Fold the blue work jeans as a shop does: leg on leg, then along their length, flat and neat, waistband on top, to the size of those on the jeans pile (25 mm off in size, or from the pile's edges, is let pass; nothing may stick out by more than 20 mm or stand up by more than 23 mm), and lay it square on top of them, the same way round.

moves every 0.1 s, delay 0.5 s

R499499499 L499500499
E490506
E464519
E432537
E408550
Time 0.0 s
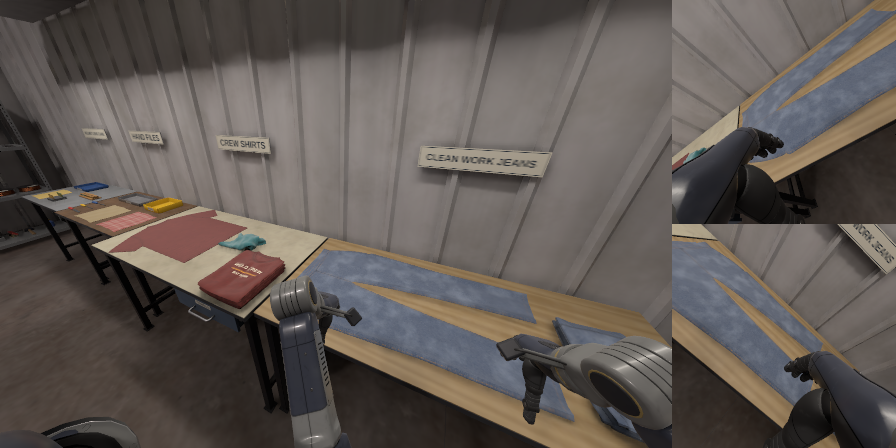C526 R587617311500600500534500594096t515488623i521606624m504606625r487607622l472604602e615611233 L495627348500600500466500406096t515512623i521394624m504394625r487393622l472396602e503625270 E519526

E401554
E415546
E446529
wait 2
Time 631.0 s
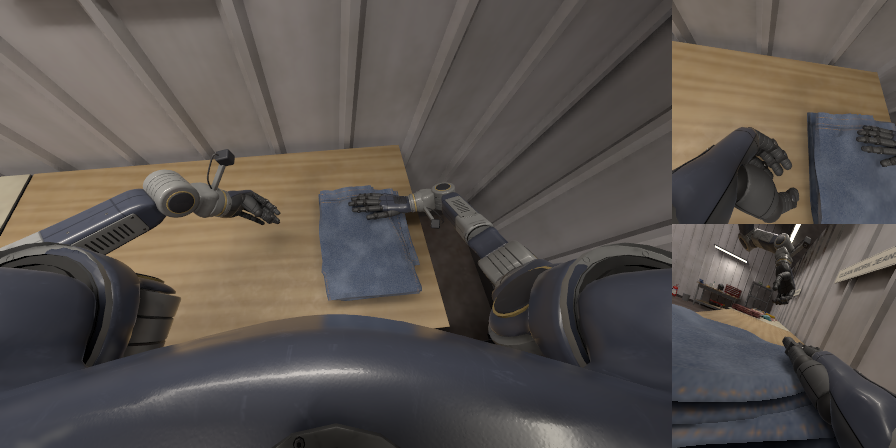C566 R532677328444580478417447518029t556603575i526641600m504653602r482645598l460623585e590614272 L460634313573565477528442423024t515472624i521434625m504434626r487434622l473432609e375572248 E500566

R500500499500500500500
hold
R501499497l499499501
R501499494
R501500492
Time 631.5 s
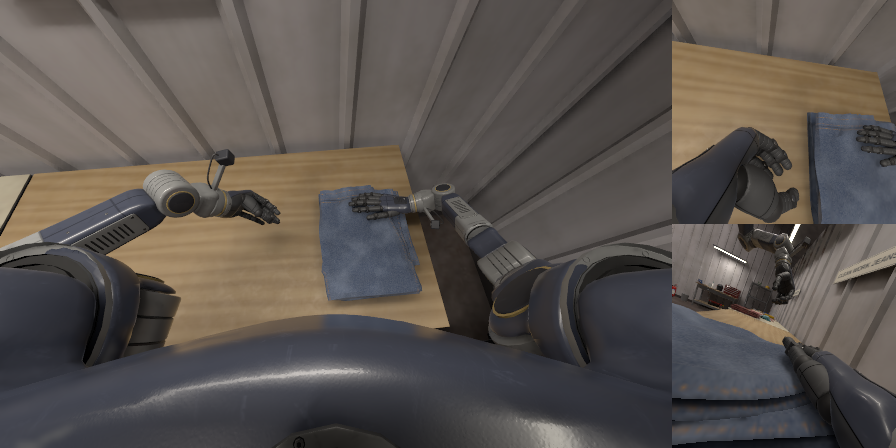C566 R532677328444580479417447518029t556603575i526641600m504653602r482645598l460623584e589614272 L460634313573565477528442423024t515472624i521434625m504434626r487434622l473432609e375572248 E500566

R501500492
R500500492
R500500492l500499501e504499496
R500500493l501499501e504499496
R501500493
R501500492l501500501
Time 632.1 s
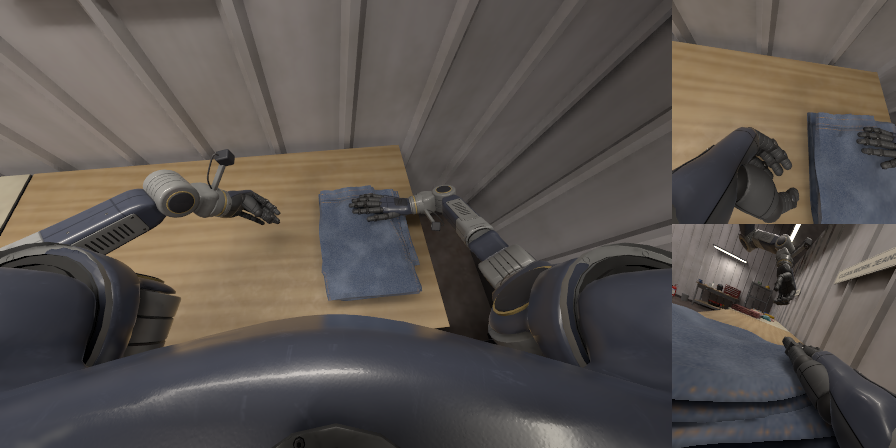C566 R532677326444580479417447518029t556603575i526641600m504653602r482645598l459623584e590615269 L460634313573565477528442423024t515472624i521434625m504434626r487434622l473432609e375572248 E500566

R501500492
hold
hold
hold
R500500495
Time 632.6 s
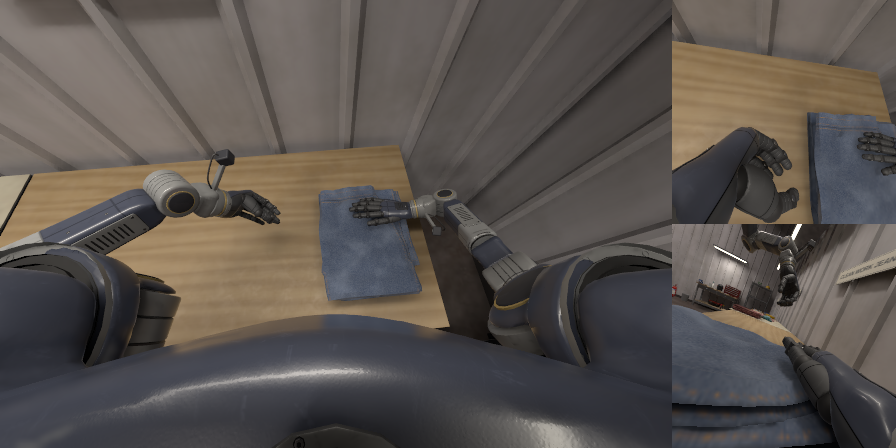C566 R532677322444580479417447518029t556603575i526641600m504653602r482645598l460622585e592615265 L460634313573565477528442423024t515472624i521434625m504434626r487434622l473432609e375572248 E500566

R501501491
R501501489
R501500489500499499500
R501501490
R501501490
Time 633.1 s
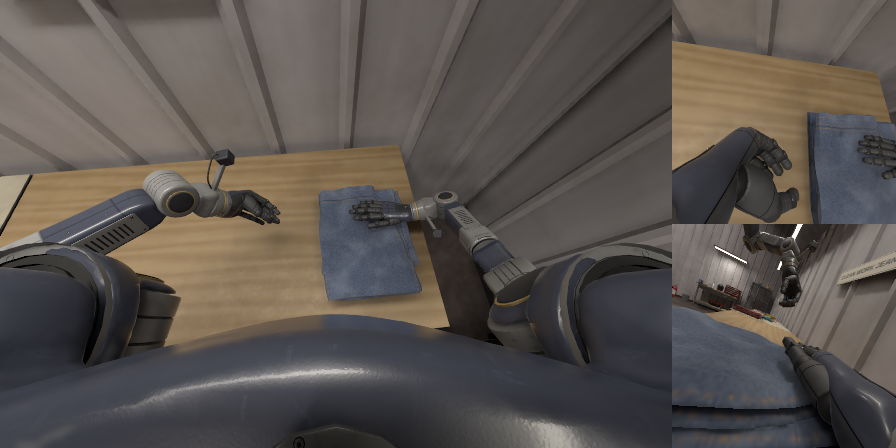C566 R532677321444580479417447518029t556603575i526641600m504653602r482645598l460623585e592616264 L460634313573565477528442423024t515472624i521434625m504434626r487434622l473432609e375572248 E500566

R501501490
R501501490
R502501489500500500500l501498502
R501500489
R501501489
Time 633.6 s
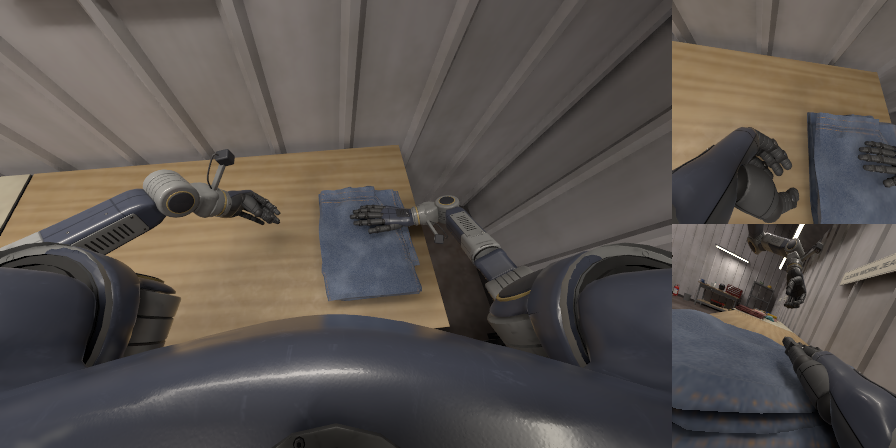C566 R533677316445581478417447517029t556603575i526641600m504653602r482645598l460623585e592617258 L460634313573565477528442423024t515472624i521434625m504434626r487434622l473432609e375572248 E500566

R501501489
R502501490l501498503e502499494
R502501490
R502501490l502497504
R501501490
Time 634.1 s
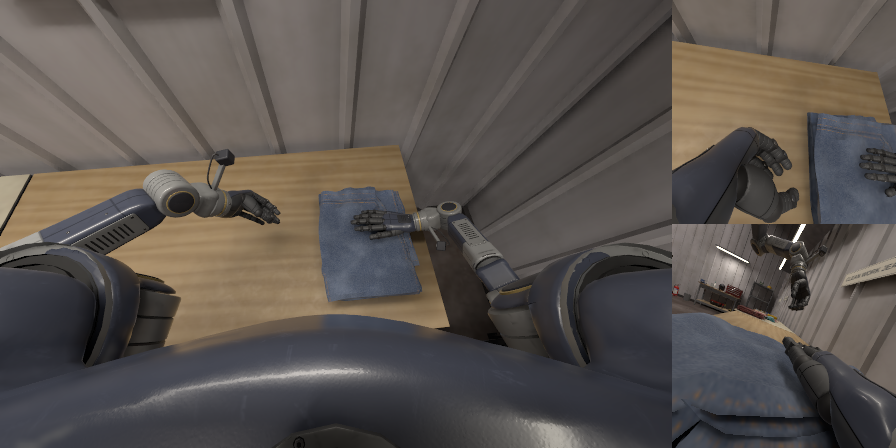C566 R533677311444580479417447518029t556603575i526641600m504653602r482645597l460623584e592618253 L460634313573565477528442423024t515472624i521434625m504434626r487434622l473432609e375572248 E500566

R501500490l501497503
R501500490l500497503
R501500490
R501500491
R501500494
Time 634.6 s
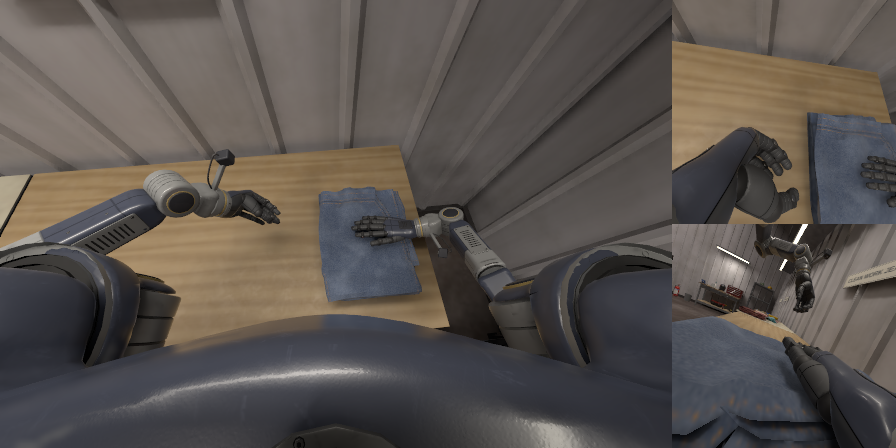C566 R534678306444580479417447517029t556603575i526641600m504653602r482645597l461624585e592619248 L460634313573565477528442423024t515472624i521434625m504434626r487434622l473432609e375573248 E500566

hold
Rl499499500
Rl499500500
hold
hold
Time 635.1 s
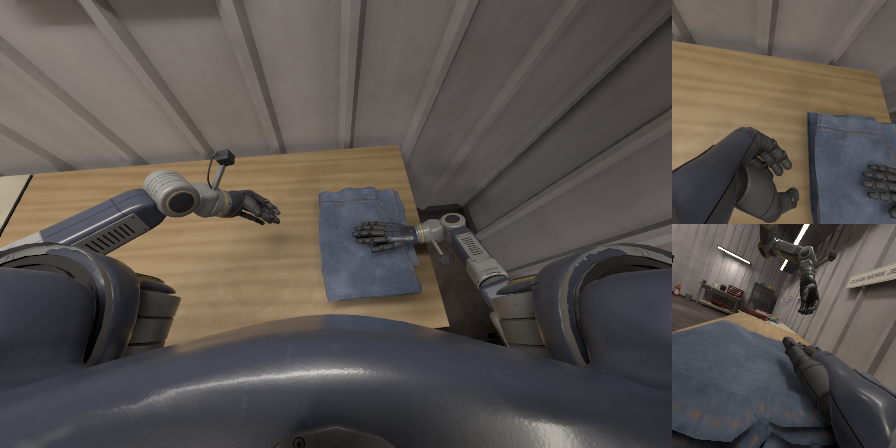C566 R534678302444580479417447517029t556603575i526641600m504653602r482645598l461622587e591619243 L460634313573565477528442423024t515472624i521434625m504434626r487434622l473432609e375573248 E500566

Rl499500500
R500497500
R500492499
R501485499
R502478499e508495495
R506478503501501500500l501500500e510494496
R513482509502503501500
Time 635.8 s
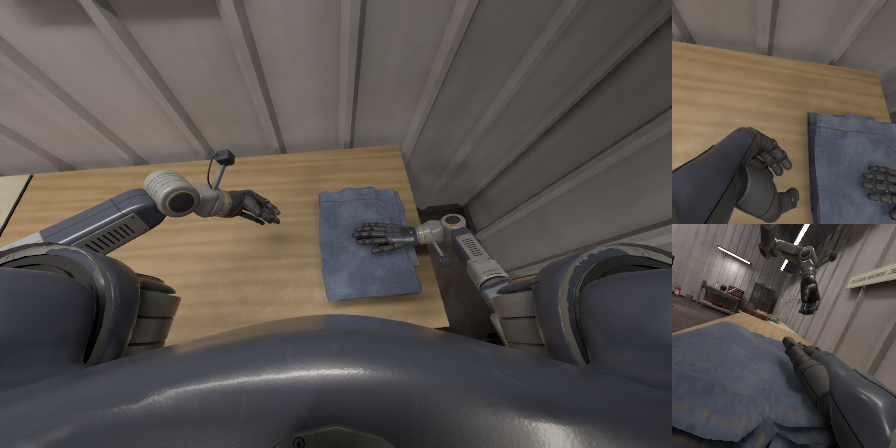C566 R534677302445580479417447517029t556603575i526641600m504653602r482645598l460622586e591619243 L460634313573565477528442423024t515472624i521434625m504434626r487434622l473432609e375573248 E500566

R518488514504505501500
R522494518505506501500l500501499
R523498520506506501500
R523499521507506501500
R522499521507507501500
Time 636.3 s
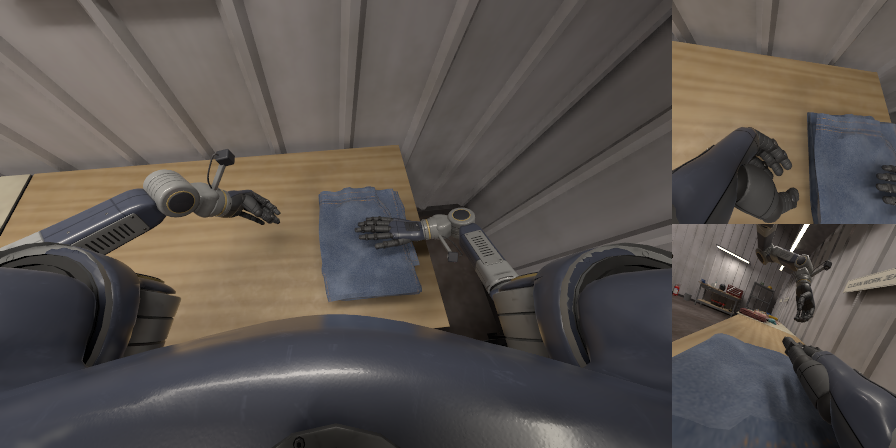C566 R537667304444581481417447518029t556603575i526641600m504653602r482645598l460622586e595617241 L460634313573565477528442423024t515472624i521434625m504434626r487434622l473432609e375572248 E500566

R523499520507507501500e505496508
R523499520507507501500
R523500521507507500500
R522501520508508500500
R522501519508508500500
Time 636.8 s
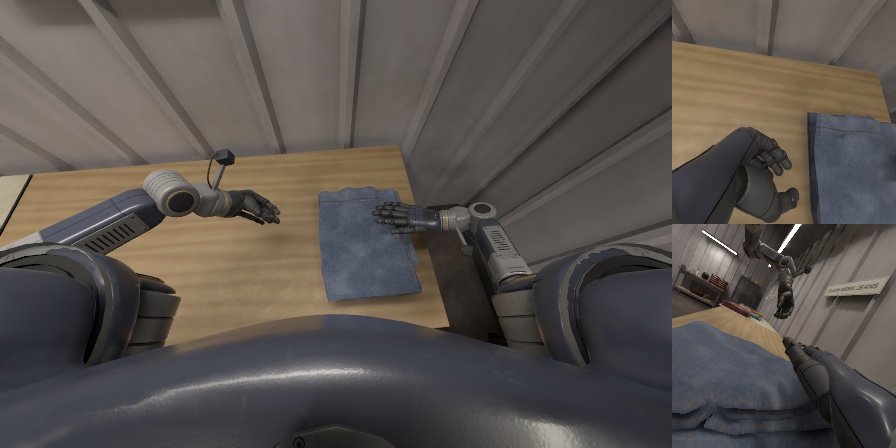C566 R549666316441581497421443522029t556603575i526641600m504653602r482645598l460623585e596616243 L460634313572565477528442423024t515472624i521434625m504434626r487434622l473432609e375572248 E500566

R521503518508508499500
R520504518508509499500
R519506517508509499500
R519508517508509498500
R518510516508509498500e500499508
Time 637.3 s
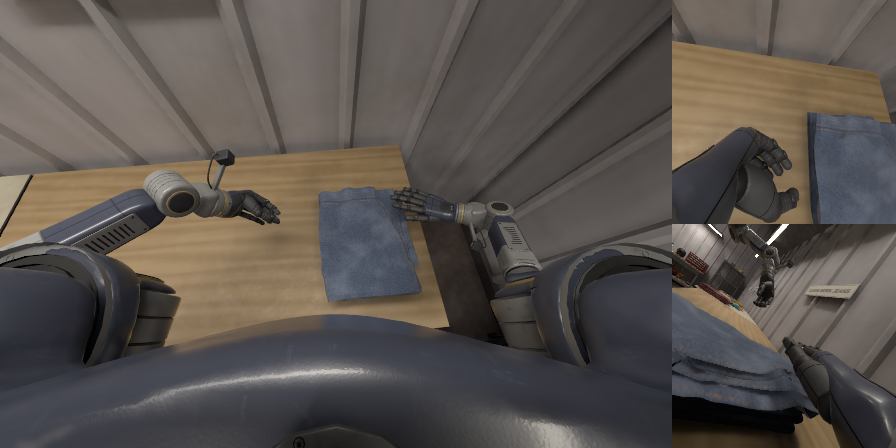C566 R562666328441579517425439525029t556603575i526641600m504653602r482645598l460623585e597615248 L460634313573565477528442423024t515472624i521434625m504434626r487434622l473432609e375572248 E500566

R518513515508508498500
R516516513508507498500
R512519510507507498500
R508519507505505498500
R505515503
